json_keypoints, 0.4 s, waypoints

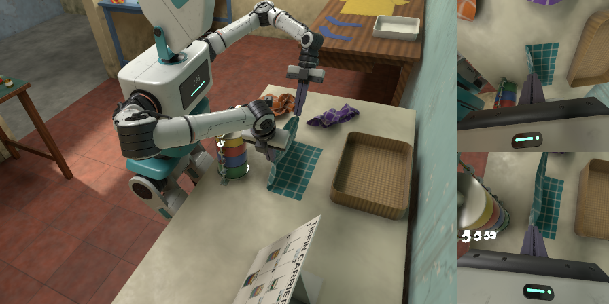R 450 -103 152, 1 41 -91, 100 -3 0, 2. L 471 164 154, -1 -50 -87, 100 -3 1, 2. Base. Camera 661 -837 855, -33 67 -66, 92 39 -6
{"right": {"points": [448.3, -152.3, 261.3, 439.1, -102.6, 152.0, 460.9, -103.2, 152.0]}, "left": {"points": [471.9, 223.0, 258.7, 481.9, 163.2, 154.5, 460.2, 163.9, 154.3]}, "base": [0.0, 0.0, 0.000]}

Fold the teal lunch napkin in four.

{"right": {"points": [422.9, -154.2, 260.8, 414.3, -100.1, 153.5, 434.3, -100.5, 153.6]}, "left": {"points": [445.8, 225.3, 259.9, 454.6, 165.5, 155.8, 434.7, 166.1, 155.7]}}
